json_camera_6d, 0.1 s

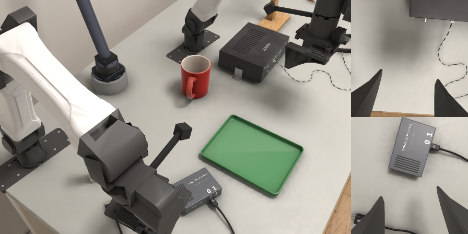R -14 145 690, 25 50 83, 85 30 -43, 75. L 305 -152 912, 3 70 71, 68 -54 50, 75. Camera 695, -1 -68 -73
{"right": {"position": [-0.014, 0.145, 0.690], "rotation": [0.463, -0.814, 0.350, 0.851, 0.297, -0.433], "gripper": 0.075}, "left": {"position": [0.305, -0.152, 0.912], "rotation": [-0.734, -0.470, 0.489, 0.678, -0.537, 0.502], "gripper": 0.075}}

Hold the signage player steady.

{"right": {"position": [-0.007, 0.148, 0.698], "rotation": [0.565, -0.784, 0.258, 0.778, 0.403, -0.482], "gripper": 0.075}, "left": {"position": [0.305, -0.152, 0.912], "rotation": [-0.734, -0.470, 0.489, 0.678, -0.537, 0.502], "gripper": 0.075}}
